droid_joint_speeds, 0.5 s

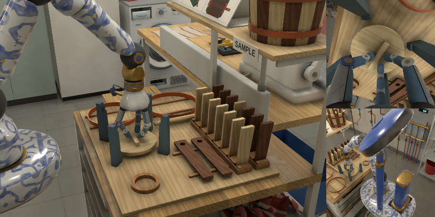R joints 14 25 18 115 -12 43 11, 466 11 952, -2 0 -100, 100 1 -2, 24, tips 0 -26 146, 15 9 146, -15 9 146. Torso joints 574. Base. Camera 171 -1031 1565, 31 84 -44, 93 -36 -2

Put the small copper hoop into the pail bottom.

[-0.45, -0.12, -0.10, -0.03, -0.08, 0.09, 0.83, 0.81, 0.000, 0.009, 0.000, 0.000, 0.000, 0.000, -0.002, 0.001, 0.000, 0.000, 0.000, 0.000, 0.000]
